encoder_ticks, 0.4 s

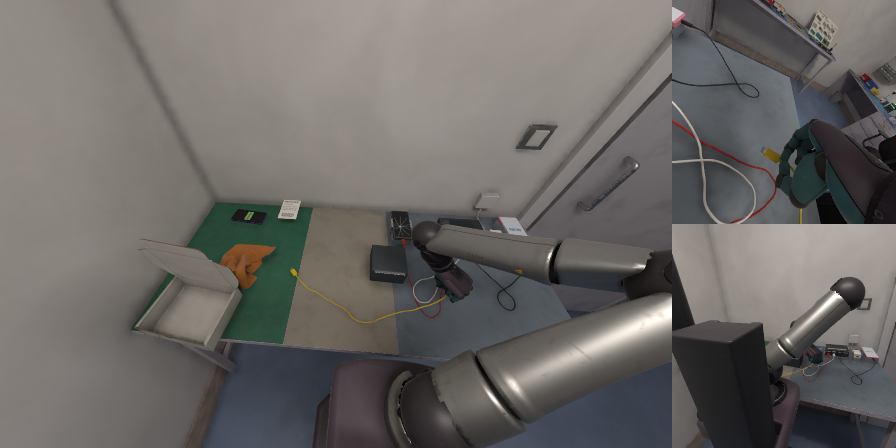R joints 63 49 75 122 109 -94 -16, 363 -142 101, 2 -2 -100, -45 -89 1, 0, tips 16 39 107, 19 52 109, 7 45 64, -10 42 57, -22 41 52. Torso joints 662. Base. Camera 21 160 728, 68 7 -73, 10 -100 0
2770,2603,2896,3435,3286,977,1865,0,16,39,107,19,52,109,7,45,64,-10,42,57,-22,41,52,662,0,0,2048

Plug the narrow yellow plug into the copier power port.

2909,2639,2848,3375,3070,1104,1563,0,21,64,88,25,28,88,7,45,64,-10,43,56,-21,41,51,663,0,0,2048
